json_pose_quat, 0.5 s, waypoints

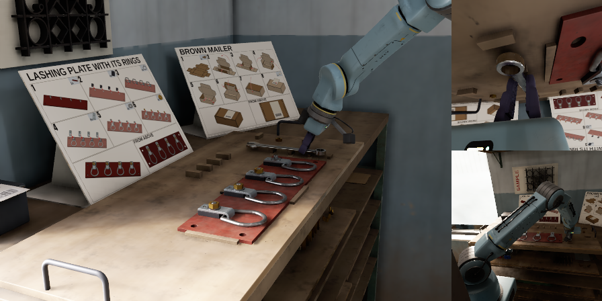R 599 -381 853, 42 0 -91, 0 100 0, 16. Base. Camera 256 816 1187, 41 -87 -26, -91 -42 -2
{"arm": {"position": [0.599, -0.381, 0.853], "rotation": [0.215, -0.002, 0.977, -0.001], "gripper": 0.016}, "base": [0.000, 0.000, 0.000]}

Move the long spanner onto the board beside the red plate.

{"arm": {"position": [0.599, -0.380, 0.849], "rotation": [0.216, -0.002, 0.976, -0.001], "gripper": 0.026}}
